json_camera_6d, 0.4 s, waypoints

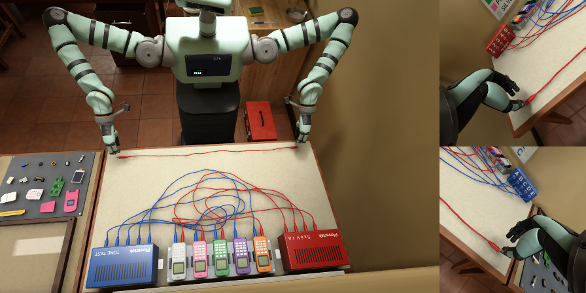R -407 3 934, -3 52 86, 8 85 -51, 19, tips 13 24 104, 20 55 105, 6 55 105. L 329 -40 992, -4 52 85, -8 -85 52, 18, tips 13 -24 105, 20 -55 106, 5 -55 105. Base. Camera 892, 4 -51 -86
{"right": {"position": [-0.407, 0.003, 0.934], "rotation": [0.996, -0.050, 0.071, 0.080, 0.855, -0.513], "gripper": 0.019, "thumb": [0.013, 0.024, 0.104], "index": [0.020, 0.055, 0.105], "middle": [0.006, 0.055, 0.105]}, "left": {"position": [0.329, -0.040, 0.992], "rotation": [-0.996, 0.047, -0.071, -0.077, -0.853, 0.515], "gripper": 0.018, "thumb": [0.013, -0.024, 0.105], "index": [0.020, -0.055, 0.106], "middle": [0.005, -0.055, 0.105]}, "base": [0.000, 0.000, 0.000]}

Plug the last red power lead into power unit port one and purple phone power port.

{"right": {"position": [-0.407, 0.016, 0.932], "rotation": [0.996, -0.049, 0.072, 0.079, 0.861, -0.502], "gripper": 0.018, "thumb": [0.013, 0.024, 0.104], "index": [0.020, 0.056, 0.105], "middle": [0.005, 0.055, 0.105]}, "left": {"position": [0.330, -0.028, 0.990], "rotation": [-0.996, 0.047, -0.071, -0.077, -0.860, 0.504], "gripper": 0.018, "thumb": [0.013, -0.024, 0.105], "index": [0.020, -0.055, 0.105], "middle": [0.005, -0.054, 0.105]}, "base": [0.001, 0.000, 0.000]}
